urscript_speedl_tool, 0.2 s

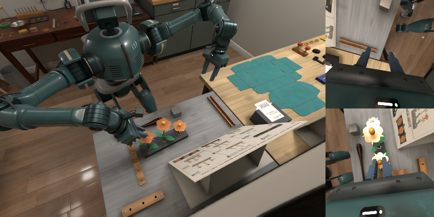R -87 523 286, 47 86 23, 44 0 -90, 15. L 206 502 584, -15 98 -10, -48 1 88, 50. Base. Camera 694, -2 79 61, 100 2 0

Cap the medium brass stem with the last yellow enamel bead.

speedl(in_tool([-0.005, -0.001, 0.039, 0.01, 0.01, -0.04]), a=5) # right
rq_move(255) # right
speedl(in_tool([-0.001, -0.001, -0.001, 0.00, 0.00, 0.00]), a=5) # left
rq_move(138) # left
set_base([0.000, 0.000, 0.00])
